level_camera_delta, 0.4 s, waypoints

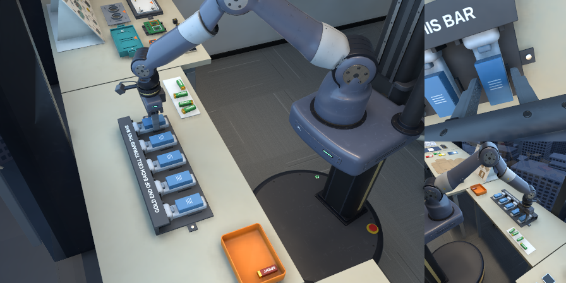R -185 896 941, 1 100 0, -37 0 93, 47. Base. Camera 933, 0 73 69, 100 0 0

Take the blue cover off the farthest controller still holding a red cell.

R501490499 B500500500
